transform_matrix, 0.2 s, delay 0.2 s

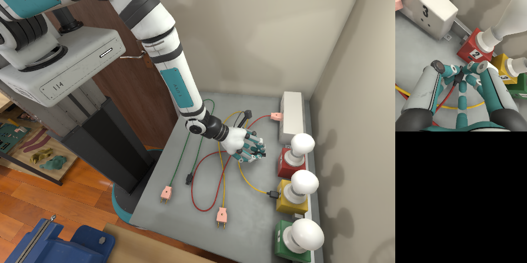R 696 165 64, 76 24 -61, 9 -96 -26, 23, tips 0 -18 144, 17 -6 144, 10 14 143, -10 20 145, -19 -10 145. Camera 743 -192 633, -40 48 -78, 86 48 -15
matrix: 0.648 0.092 0.756 0.696 -0.142 -0.961 0.239 0.165 0.748 -0.262 -0.610 0.064; gripper: 0.023; thumb: 0.000 -0.018 0.144; index: 0.017 -0.006 0.144; middle: 0.010 0.014 0.143; ring: -0.010 0.020 0.145; little: -0.019 -0.010 0.145

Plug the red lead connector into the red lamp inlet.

matrix: 0.635 0.041 0.772 0.711 -0.176 -0.965 0.196 0.160 0.753 -0.261 -0.605 0.051; gripper: 0.020; thumb: 0.000 -0.018 0.145; middle: 0.011 0.015 0.144; ring: -0.011 0.015 0.144; little: -0.016 -0.005 0.143
